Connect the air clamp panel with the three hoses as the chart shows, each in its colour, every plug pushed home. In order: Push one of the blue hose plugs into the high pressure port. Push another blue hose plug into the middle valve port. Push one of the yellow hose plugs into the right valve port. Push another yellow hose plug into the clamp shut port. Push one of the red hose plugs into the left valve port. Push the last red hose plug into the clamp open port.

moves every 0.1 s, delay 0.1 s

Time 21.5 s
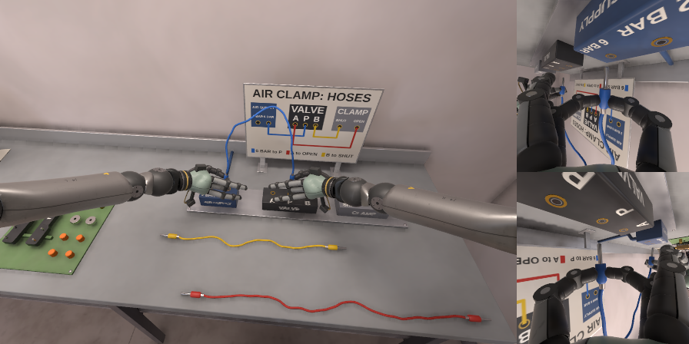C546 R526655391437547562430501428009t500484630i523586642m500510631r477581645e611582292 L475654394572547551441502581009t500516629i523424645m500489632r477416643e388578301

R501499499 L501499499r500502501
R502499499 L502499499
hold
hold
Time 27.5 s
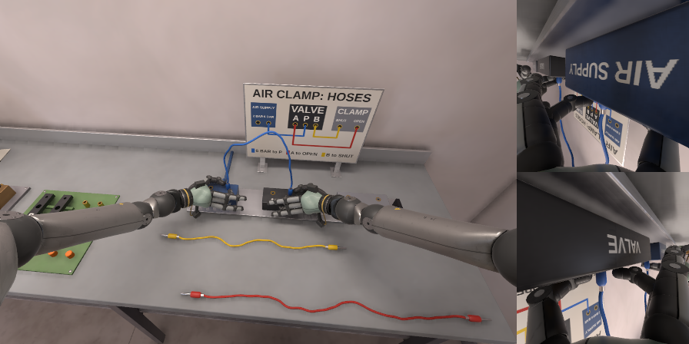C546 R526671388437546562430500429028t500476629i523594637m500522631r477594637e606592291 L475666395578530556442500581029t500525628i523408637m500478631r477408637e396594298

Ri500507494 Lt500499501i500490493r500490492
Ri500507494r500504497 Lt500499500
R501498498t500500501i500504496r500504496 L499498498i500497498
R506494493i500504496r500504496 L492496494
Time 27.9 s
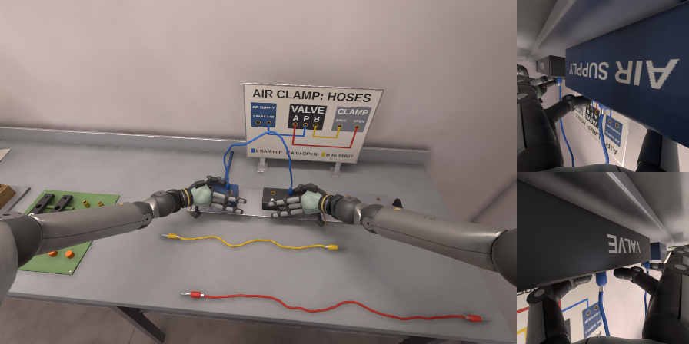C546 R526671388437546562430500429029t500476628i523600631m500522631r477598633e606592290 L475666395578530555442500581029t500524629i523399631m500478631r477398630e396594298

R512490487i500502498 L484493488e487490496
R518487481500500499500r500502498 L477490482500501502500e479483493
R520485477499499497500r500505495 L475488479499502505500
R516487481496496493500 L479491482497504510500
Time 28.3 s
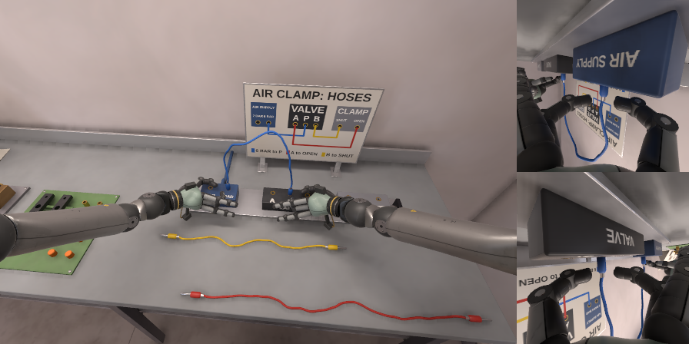C546 R533665381438548562430501429029t500476629i523602629m500522631r477597634e616586285 L466663388577533554443498582029t500524629i523398629m500478631r477398630e386587295

R511490486493494489500 L485493486495506514500
R508492489492494486500 L488495489495506516500
R509493489492493485500 L488495490495506518500
R508494488492493486500 L490495489494507518500
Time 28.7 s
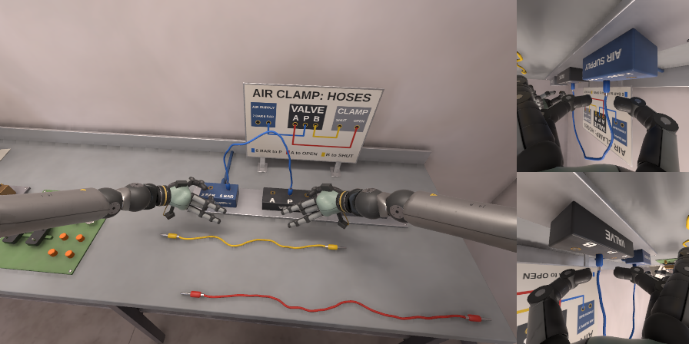C546 R538663375444565551437506422029t500476629i523602629m500522631r477598633e619575287 L459661383571554545451492587029t500524629i523398629m500478631r477398630e381574295

R507494488492494486500e492473515 L491495488494507517500
R506495488492494485500e488474517 L492496488494507517500
R505495489492493485500 L492496489494506517500
R504496489492493485500 L492497489494506518500
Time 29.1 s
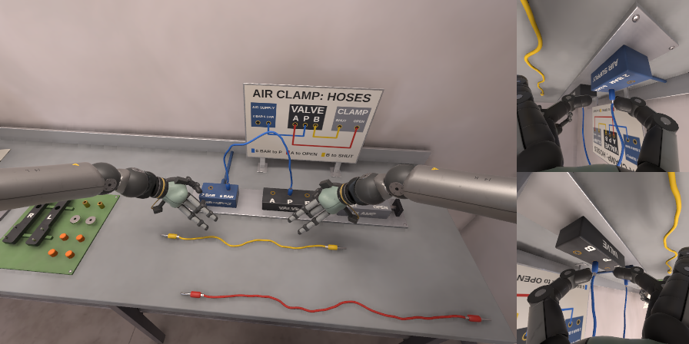C546 R541661370456581537447510416029t500476629i523602629m500522631r477598633e616564293 L455660378558574534462488592029t500524629i523398629m500478631r477398630e381564298

R505497489492494486500 L493498489494507518500
R505497489492494486500 L494497489495507517500
R504498488492494486500 L494498489495506517500
R503498487492494485500 L495499489494506518500
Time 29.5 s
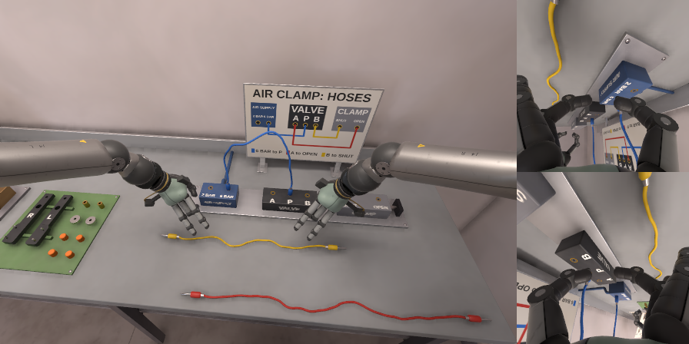C546 R544661365471593524457510410029t500476629i523602629m500522631r477598633e609557299 L451660373540589523474487596029t500524629i523398629m500478631r477398630e386556303

R503499488492494485500 L495499489494506518500
R503500488492493485500 L495499489495506517500e523492517
R503501488492493486500 L495501489495506517500e525496517
R503502488492494485500 L494502488494507518500e529493519
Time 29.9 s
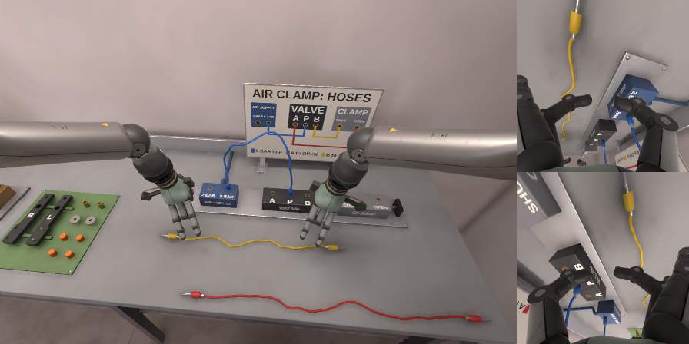C546 R546661360491599511469508405029t500476629i523602629m500522631r477598633e597552305 L448661368516598512486490599029t500524629i523398629m500478631r477398630e394551309

R504503488492494485500 L494502488494507517500
R504503488492494486500 L495502489495506517500
R504504487492494486500 L495504489495506517500e533505516
R504505487492494485500 L495504488495506518500e533509515
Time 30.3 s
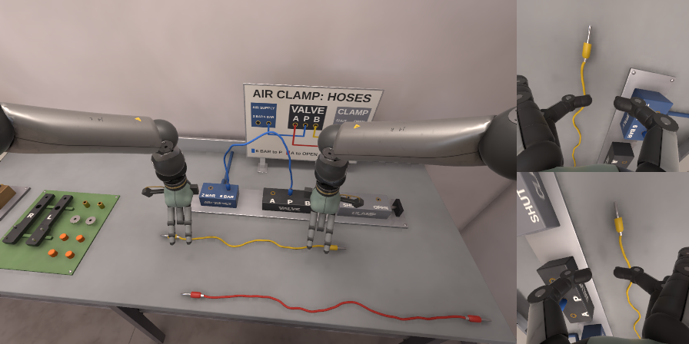C546 R549663355513599499479502402029t500476629i523602629m500522631r477598633e582551310 L444662363492600504498496600029t500524629i523398629m500478631r477398630e407550316

R504505487492494485500 L494506487495506518500
R504506487492493486500 L493506488495506518500
R505508487493494486500 L493507487495506517500
R506510487493494485500 L494508487495506517500e543509511
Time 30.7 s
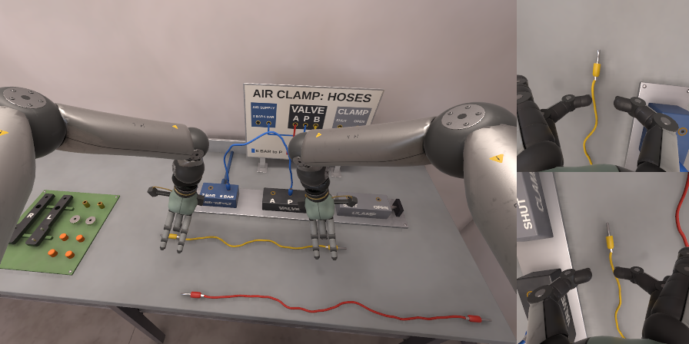C546 R551666350534593490488494401029t500476629i523602629m500522631r477598633e566554313 L440665358466594498507504600029t500524629i523398629m500478631r477398630e421553321

R506510486493494486500 L493510487495506516500
R506511486495496490500 L491511487496504512500
R507511487498498495500 L490511487498502507500
R505506491499499498500 L494507491
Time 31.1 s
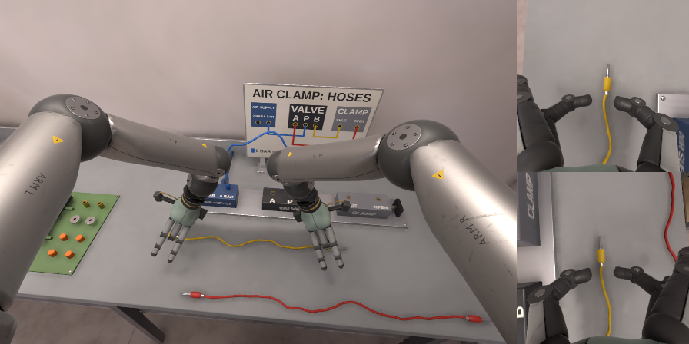C546 R554671345549586486493488401029t500476629i523602629m500522631r477598633e556561313 L436670353450586495512512599029t500524629i523398629m500478631r477398630e432557323

R503501496
hold
hold
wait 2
R501499498
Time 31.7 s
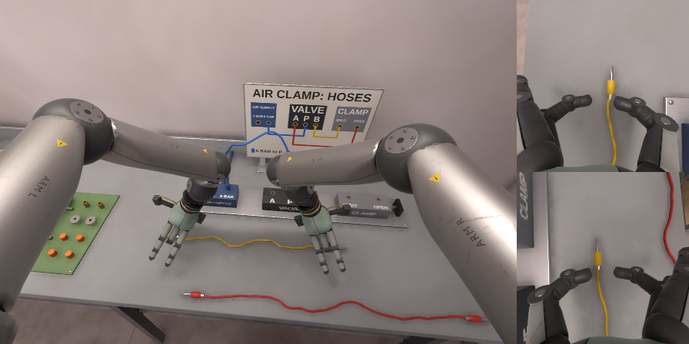C546 R555671344549586486493488401029t500476629i523602629m500522631r477598633e556561313 L435671352449586496512512599029t500524629i523398629m500478631r477398630e432558323

hold
R501499498
R501499498
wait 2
R506507499 L496507501
R511516500 L492517504
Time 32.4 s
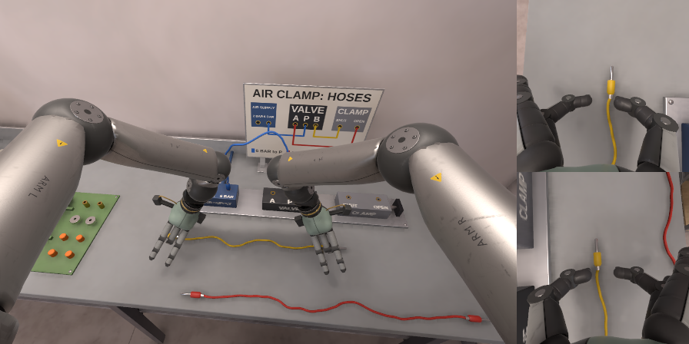C546 R556672344549586486493488401029t500476629i523602629m500522631r477598633e557562313 L435672353449586496512512599029t500524629i523398629m500478631r477398630e432559323

R513523500 L490525505
R511524500500499500500 L491527505
R508521499 L494522502
R504515499 L498515500
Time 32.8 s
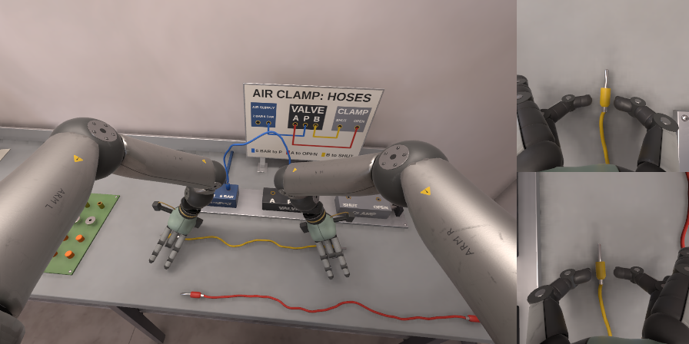C546 R560682345549586486494488401029t500476629i523602629m500522631r477598633e556570312 L431683355449586495511512599029t500524629i523398629m500478631r477398630e434567322

R502506498 L500507499
hold
Lt500502503
R500500500t500502500m500498500 Lt500501503m500502500
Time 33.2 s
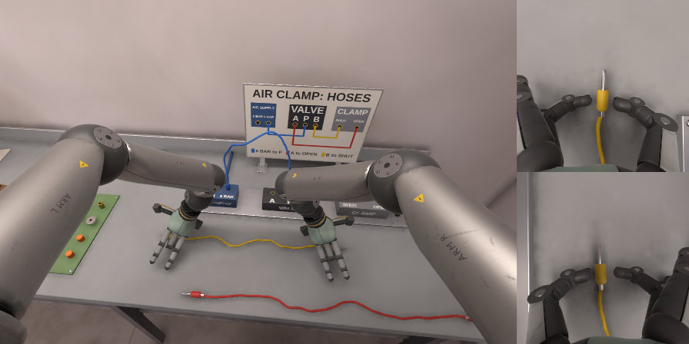C546 R560684345549586487494488401029t500476629i523602629m500522631r477598633e555571312 L431684356449586496511511599027t500522627i523398629m500478631r477398630e434568323

Rt500505500m500495500 Lt500498502m500505500
Lt500498502
Rt500504500m500495500 Lt500498502m500505500
Rt500503500m500495500 Lt500498502m500505500
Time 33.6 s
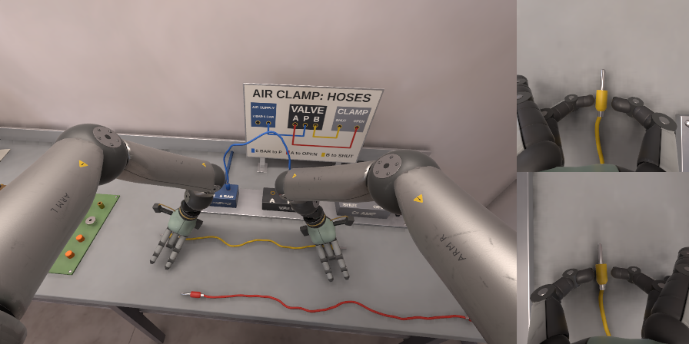C546 R560684345549586486494488401020t500480629i523602629m500518631r477598633e555572312 L431684356449586497511511599021t500520627i523398629m500482631r477398630e434568323

Rt500503500m500495500 Lm500505500
Rt500503500m500495500 L500504495t500498502m500505500
Rt500504500m500495500 Lt500498502m500505500
Rt500504500m500495500 Lt500498502m500505500
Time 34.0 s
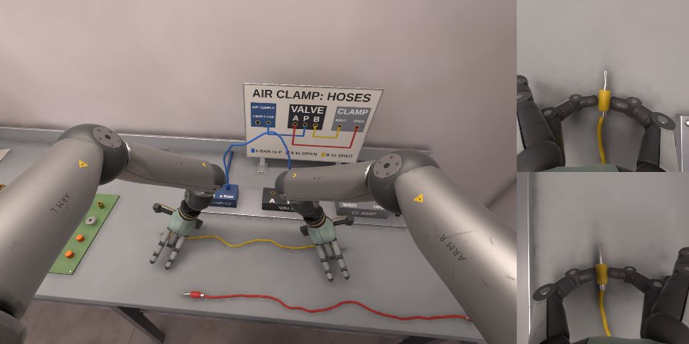C546 R560684345549586487494488401012t500483630i523602629m500512631r477598633e555572312 L431684356449586497512511599014t500518627i523398629m500487631r477398630e434568323

Rt500500499m500499499 Lt500502502m500501499
Rt500507494i500497503m500487491r500503497 Lt500494498i500503502m500513492r500503502
Rt500515489i500494505m500476481r500500499 Lt500487493i500506505m500524481r500506505
Rt500520485m500470474r500497502 Lt500481489i500506505m500530474r500506505
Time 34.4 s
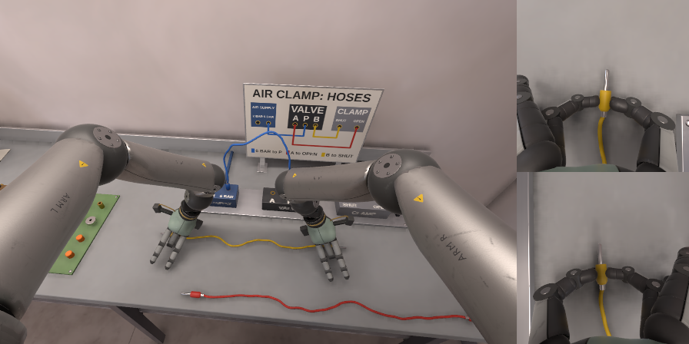C546 R560684345549586486494488401010t500484629i523600631m500511630r477597634e555572312 L431685356449586497512511599010t500518626i523400631m500490630r477400632e434568323

Ri500494505r500496503 Li500506505m500529475r500506505
Rt500521486i500494505m500470476r500496503 Lt500480489i500506505m500531475r500506505
Rt500517489i500493505m500474481r500496502 Li500507505r500506505
Rt500518488i500493505m500473480 Li500507504m500531474r500506505
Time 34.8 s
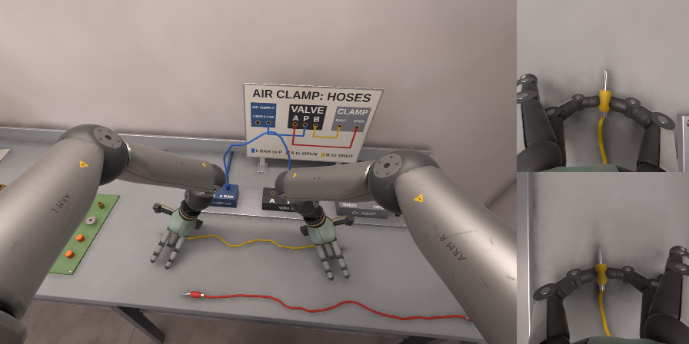C546 R560684345549586486494488401009t500484629i523593637m500511631r477591639e555572312 L431685356449586496512511599010t500517627i523407637m500490630r477403634e434568323

Rt500520486m500470476 Lt500480488i500507504r500506505
Rt500521484i500495503m500468472 Li500507504r500508506
R500496500 L501498497i500507504
R500488500501500500500e501489502 L502487498501499500500i500507504m500531473
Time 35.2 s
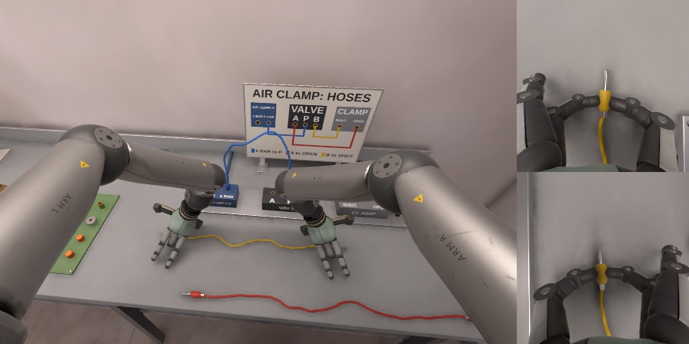C546 R560684345549586486494487401009t500484629i523587641m500511631r477587641e555571312 L431684356450586495512512599010t500517627i523416642m500489631r477406636e434568323

R501480501503502503500i500497502 L503475502504496497500
R501473501505504508500t500519486i500496502m500471476r500503498 L505466503508492493500t500482488i500504502m500530474
R501470500506505511500t500516489i500495503m500476481r500501499 L507463503510490491500t500485491i500504502m500526479r500503502
R501471501506505512500t500512492m500480486 L508466504511489490500t500488493i500505502m500522484r500504502
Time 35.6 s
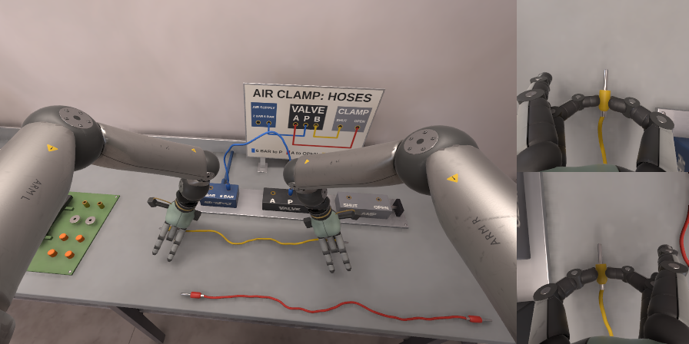C546 R560673346540591489490493401009t500484629i523583644m500511631r477584643e568558313 L433671357458591500502501600010t500516627i523421645m500489631r477411640e423557321

R500473503507505512500t500510493m500483488r500503498 L510470506511488490500t500492496m500517489r500503502
R500474504507506512500i500500499r500506497 L511473508510488490500i500502500r500500499
R499475505506506513500i500502499 L513475509510488489500r500501500
R499478506506505513500 L515478510511488490500t500491495i500499499m500516489r500499499
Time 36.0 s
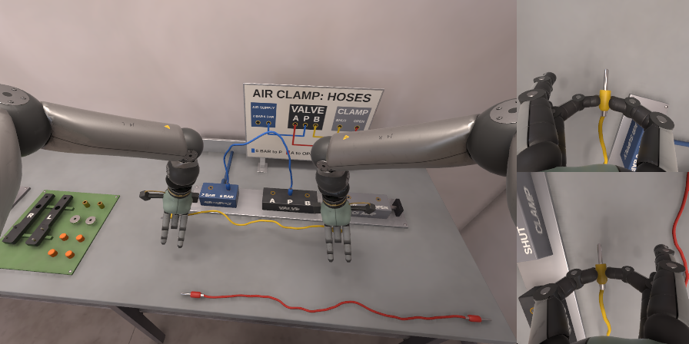C546 R559662348521598496482500402010t500484629i523581644m500511631r477585643e586548309 L438660361472596509483486598010t500517628i523425646m500490631r477415643e411549318

R499478507506505512500i500499500r500503498 L517481511511489490500
R498478508507506513500t500511494i500500499r500500499 L518483512511489489500
R496480510507506513500e525492487 L519486513510488489500
R495481511506505512500t500512493i500498501m500481487r500498501 L520488514510488490500
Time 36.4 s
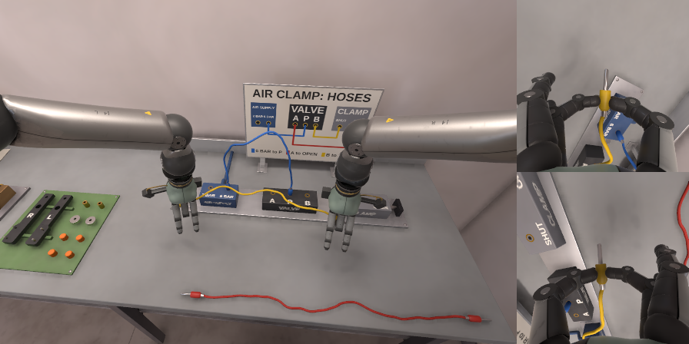C546 R557654352503600505474506404009t500484629i523582643m500511631r477586641e600543303 L446652367484597520463475590010t500517628i523424645m500490631r477417644e405547315

R494482514506505513500t500511494i500496502m500483489r500494503 L522491515511488490500t500490494i500498500m500518488r500494496
R494485515507506513500 L522493515511489490500
R493486517507506512500m500483488 L524494516511489490500i500499500
R492488518507505512500r500496501 L526496517511489489500t500491495m500516489r500495497
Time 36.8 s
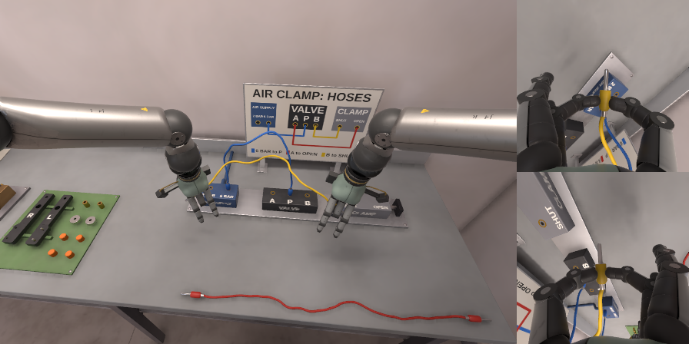C546 R554647359485598515464509407009t500484630i523578645m500511631r477581644e609543298 L456649375494594534444469576010t500517628i523422645m500490631r477416643e404549315

R491490518506504511500 L524497516510490490500t500489494m500519487
R492494516504504508500t500512493m500481487r500498501 L521497514509492493500t500486492m500522484
R495496511503503505500t500511493m500483488 L514498509506495495500t500484491m500525481
L506498503t500485491
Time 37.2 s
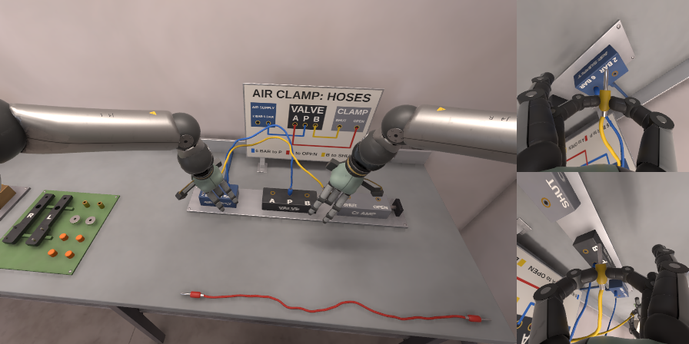C546 R550644366474594522458510410009t500484630i523578645m500511631r477578645e611546296 L465648381500589545431467565010t500517628i523423645m500490631r477412641e406552316

R499498499501500501500 Lt500488493i500503501m500520486r500501501
L499499498501500500500t500491495m500516490
Li500501500r500501500
L500499499r500499499
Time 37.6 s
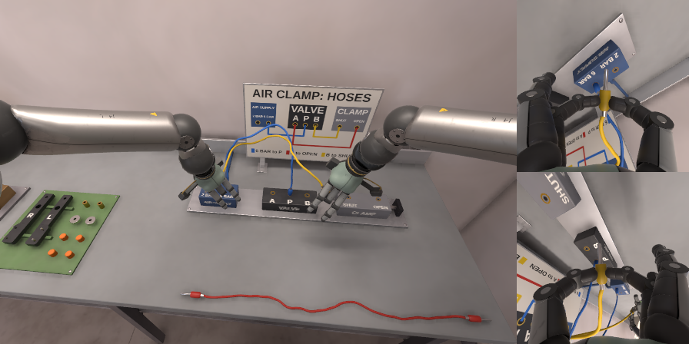C546 R550644367473594523458510410009t500484629i523578645m500511631r477578645e612546296 L466648382500589546431467564010t500517628i523425646m500490631r477414642e406552316

Li500498499r500500499e505497503
Lr500503501
R499499499 L500499499500500500500r500504502
L500499498r500506503
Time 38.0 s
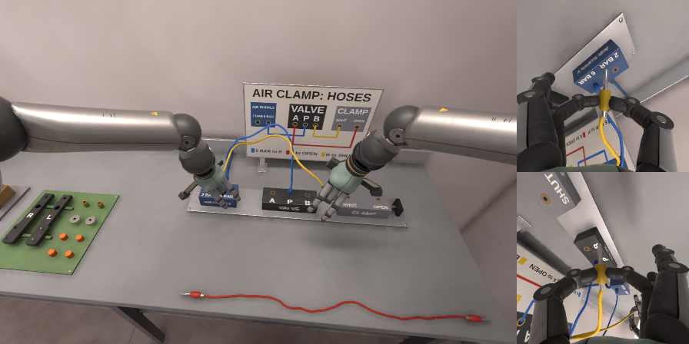C546 R550643367473594523458510410009t500484629i523578645m500511631r477578645e612546296 L466648382500589546431467564010t500517628i523423645m500490631r477416642e407551316

Lr500506503
hold
hold
B499497500
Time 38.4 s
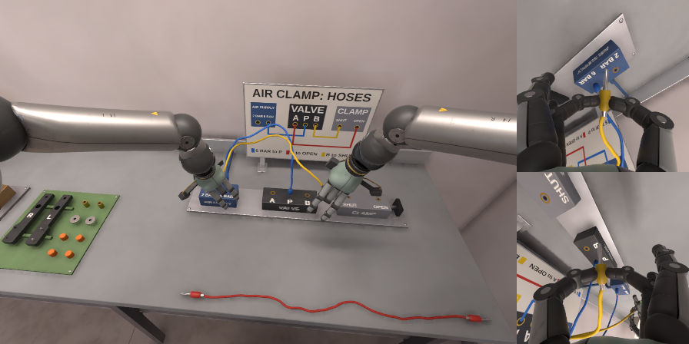C546 R550643367473594523458510410009t500484629i523578645m500511631r477578645e612546296 L466648381500589546431467564010t500517628i523423645m500490631r477421645e407551316

B497487501
B495473501
B492460502
R508500497 B489451502
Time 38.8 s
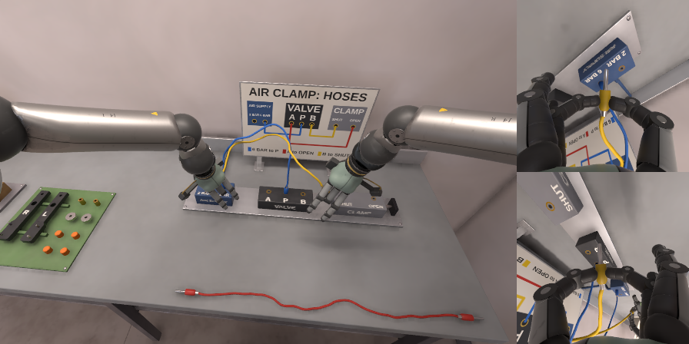C546 R551643366474594523458510410009t500484629i523578645m500511631r477578645e615546295 L467648381501589546430468564010t500517628i523423645m500490631r477421645e410550316

B488444502
B488442502
B488443502
B489449502
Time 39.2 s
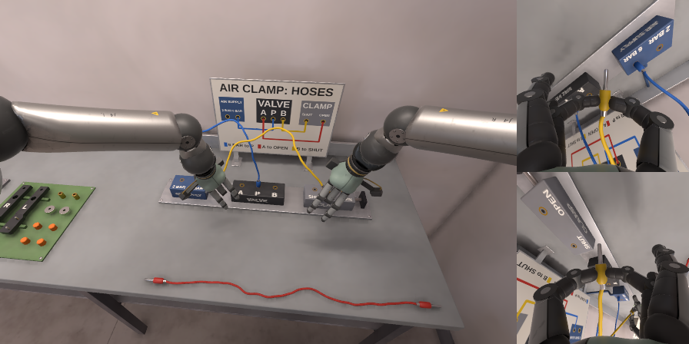C546 R549644367473593523457510410009t500484629i523578645m500511631r477578645e611546296 L465648382500589546431467564010t500517628i523423645m500490631r477421645e405551317

B490456502
B493469501
B496482500
hold
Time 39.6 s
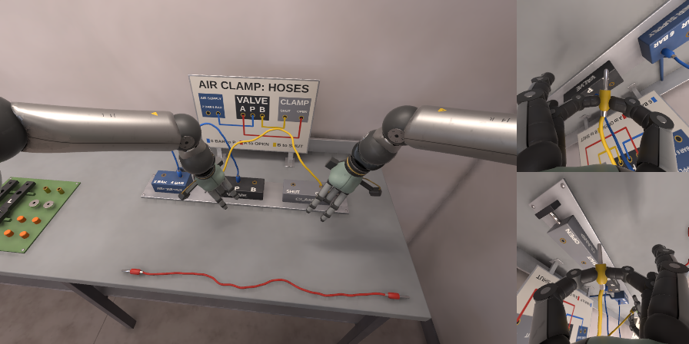C546 R548644367473593523458510410009t500484629i523578645m500511631r477578645e609546297 L464648382500589546431467564010t500517628i523423645m500490631r477421645e404551317

hold
hold
hold
hold
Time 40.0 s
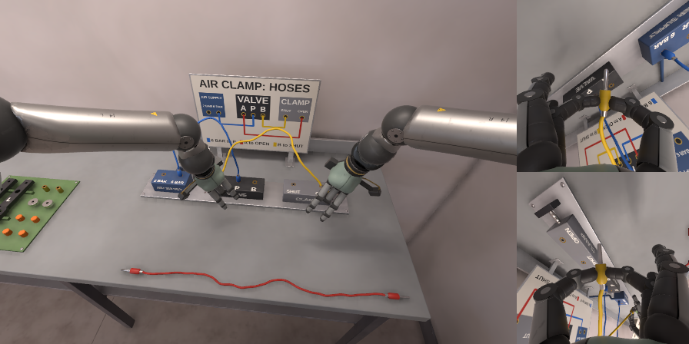C546 R550644367474594523458510410009t500484629i523578645m500511631r477578645e613546295 L466648381500589546431467564010t500517628i523423645m500490631r477421645e408551316

hold
hold
hold
hold
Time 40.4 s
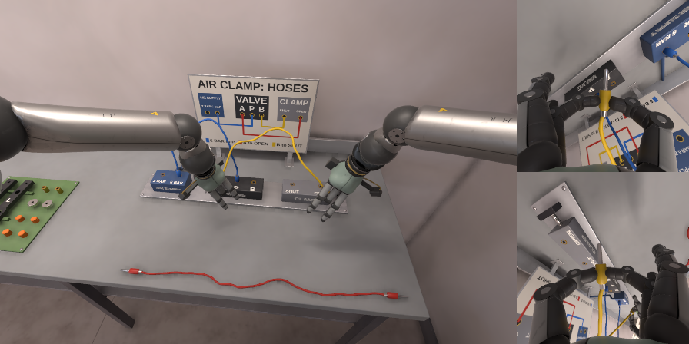C546 R549644367473594523458510410009t500484629i523578645m500511631r477578645e612546296 L466648382500589546431467564010t500517628i523423645m500490631r477421645e406551316

hold
R498500503503502504500 L508499503504496496500
R497500507505504509500 L516500507508491492500
R498501508506505511500m500481486 L519501508510490491500t500489494i500499500m500517489r500501500
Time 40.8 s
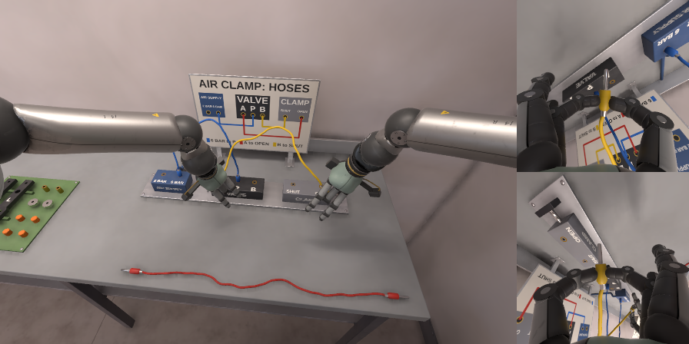C546 R549644369468591527454510412009t500484629i523578645m500511631r477578645e615548294 L469648384502586551425468558010t500517628i523423645m500490631r477421645e408553317

R498501507506505511500t500510494m500483488 L519500508510490491500
R497501507506505511500 L517500508510489491500t500490494r500501500
R497501507506505511500 L515501507510489490500m500516490
R497501506506504511500 L515501506510490490500m500517489
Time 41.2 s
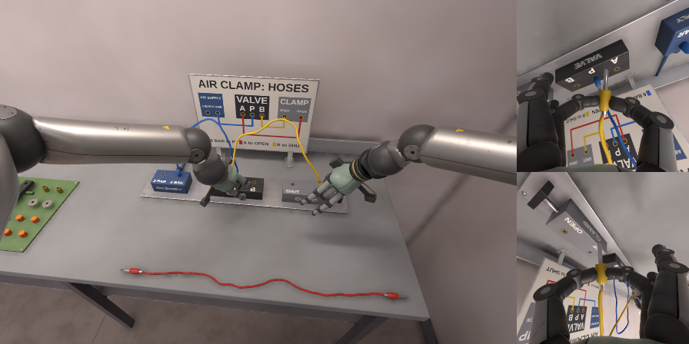C546 R547645373456582537446509416009t500484629i523578645m500511631r477578645e620555289 L477649388504577563413472540010t500517628i523422645m500490631r477423645e409558317

R497502506507505511500 L515500507511490491500i500501500
R497503506507505510500 L515501507511489491500m500515490
R497502506506505511500t500512493m500481486 L516501507511489490500
R498502507506505511500t500511494i500499500r500499500 L516501508510490490500t500488493i500499500m500519488e518513503
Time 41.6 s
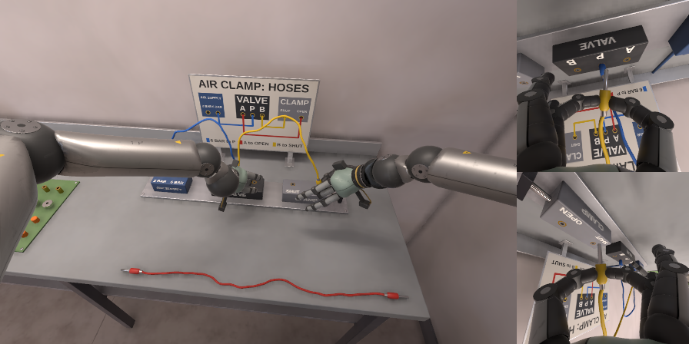C546 R545646376447570548439507421009t500484629i523578645m500511631r477578645e624562285 L484649392503566575404481521010t500517628i523423645m500489631r477423645e414565319

R497504507507505511500t500512493 L516502508510490491500t500489493m500517489
R497504507507505511500 L516503508510489491500t500490494m500515490
R498505506506505510500 L517504509510489490500m500517489
R497505507506504510500t500511493 L517506511510491491500i500501500m500517490
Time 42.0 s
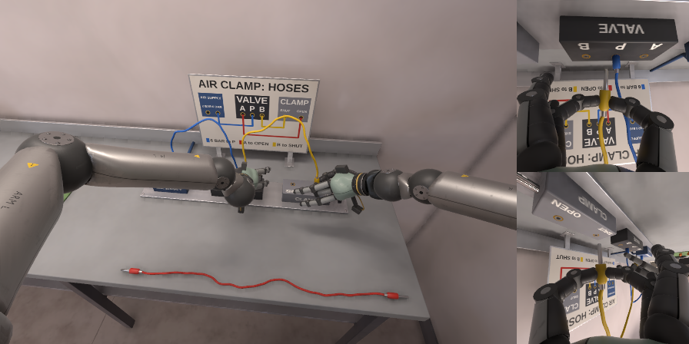C546 R544647380441556558432503427009t500484630i523577645m500511631r477577645e625571282 L491650397499554584400494503010t500517628i523422645m500489631r477423645e422572320

R497507507506504510500t500510494m500483487 L516510512509492493500m500515491
R498509507504503506500 L512512512t500488493m500519488
R499509507 L508512510t500486491m500522485
R498505504 L503506506t500484490i500499500m500525482
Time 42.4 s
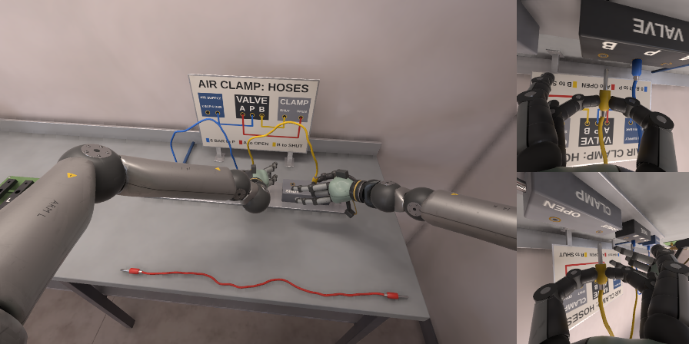C546 R543651384438547563429501430009t500484630i523577645m500511631r477577645e622577282 L497655403495547588400500495010t500517628i523423645m500489631r477423645e432577320

Rr500501500 L500502501t500487492i500502501m500520487r500502501
Lt500491494m500515491
R499498498500500500500 Li500501500r500501501
hold
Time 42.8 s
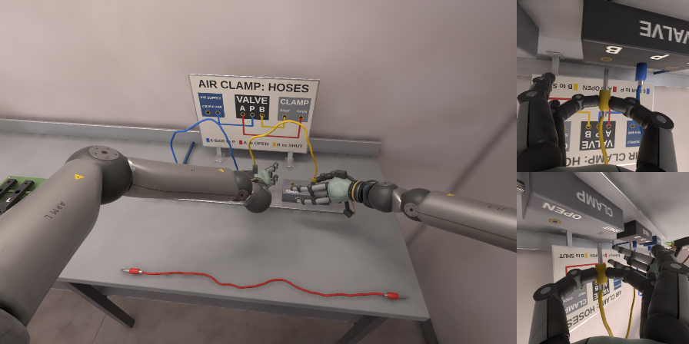C546 R543651384438547563429501430009t500484630i523577645m500511631r477578645e622578282 L497656403496547588400500495010t500517628i523424646m500489631r477424646e433578320

hold
L498499499i500499499r500499499
L497499499
hold
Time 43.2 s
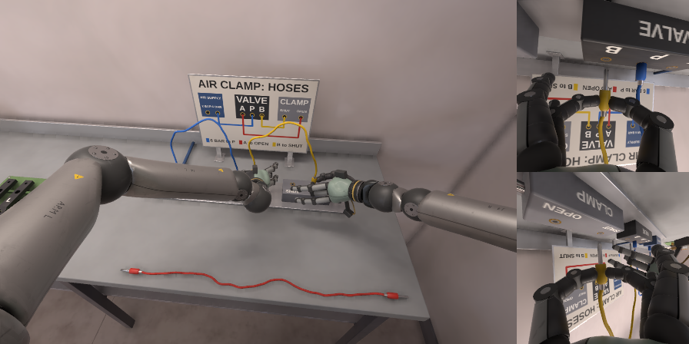C546 R543652384438547563429501430009t500484630i523577645m500511631r477578645e622578282 L497656403496547588400500495010t500517628i523424645m500489631r477423645e433577320

hold
hold
L500502503499500499500
L500505506
L500507504499500500500
